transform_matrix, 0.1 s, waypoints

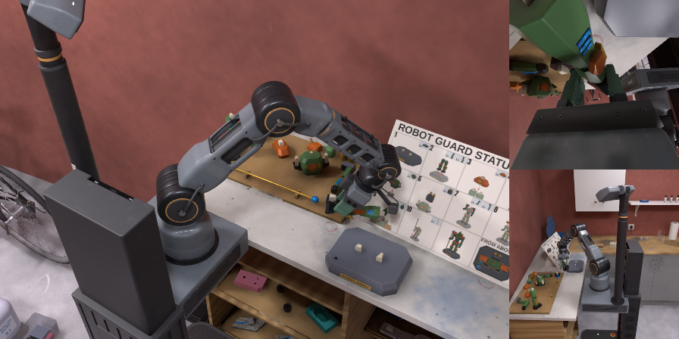R 384 -279 91, -15 47 -87, -96 -29 1, 37. Base. Camera -615 -714 1121, 62 45 -64, 56 -83 -4
matrix: 0.245 -0.958 -0.151 0.384 -0.836 -0.287 0.467 -0.279 -0.490 0.012 -0.871 0.091; gripper: 0.037
base: 0.000 0.000 0.000

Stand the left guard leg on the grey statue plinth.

matrix: -0.106 -0.984 0.142 0.378 -0.923 0.151 0.353 -0.299 -0.369 -0.094 -0.925 0.118; gripper: 0.022
